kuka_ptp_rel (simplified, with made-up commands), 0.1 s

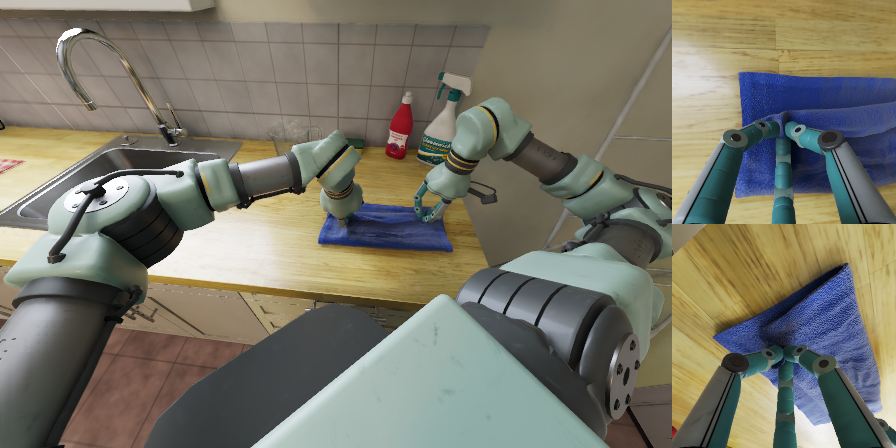R joints -38 77 53 124 -131 125 82, 295 -473 31, 9 11 -99, 18 98 12, 3, tips 0 -9 147, 6 3 148, -8 8 147. L joints 93 -20 -91 79 -130 85 -22, 415 -299 32, 24 -33 -91, -22 -94 28, 5, tips 0 9 147, 10 -7 147, -8 -6 147. Torso joints 329. Camera 90 -49 452, 55 -37 -75, -56 -83 0

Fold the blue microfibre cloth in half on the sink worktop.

R: PTP_REL {A1 -0.19, A2 -0.24, A3 0.24, A4 0.03, A5 -0.20, A6 0.19, A7 -0.30}
R: GRIP(0.0)
R: SET_thumb({thumb_x 0.0, thumb_y -1.7, thumb_z 0.4})
R: SET_index({index_x 3.2, index_y 2.3, index_z 0.7})
R: SET_middle({middle_x -2.8, middle_y 1.4, middle_z 0.4})
L: PTP_REL {A1 -0.07, A2 0.31, A3 -0.05, A4 0.11, A5 0.03, A6 -0.11, A7 -0.15}
L: GRIP(0.0)
L: SET_thumb({thumb_x 0.0, thumb_y 2.1, thumb_z 0.1})
L: SET_index({index_x 1.6, index_y -1.2, index_z 1.1})
L: SET_middle({middle_x -2.5, middle_y -1.0, middle_z 0.7})
